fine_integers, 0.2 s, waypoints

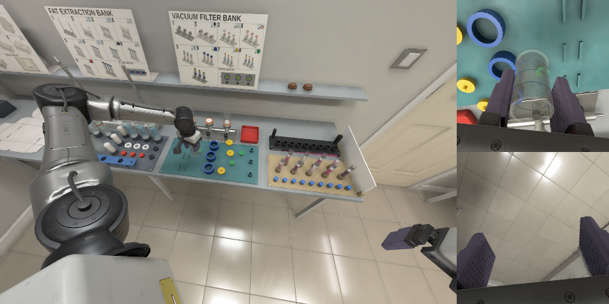R 464 -138 1199, 0 0 -100, 0 -100 0, 94. L 314 526 938, 0 0 -100, -46 89 0, 40. Head 55 54. Camera 201 60 1516, 33 48 -81, 82 -57 0
46400,-13768,119914,-31415,-6,-4,9400,31379,52604,93843,-7477,30511,16,3952,9662,9492

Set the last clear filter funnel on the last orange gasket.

46421,-13761,119935,-31417,1,-6,9400,35321,56194,95843,-7472,30507,23,3666,9660,9492
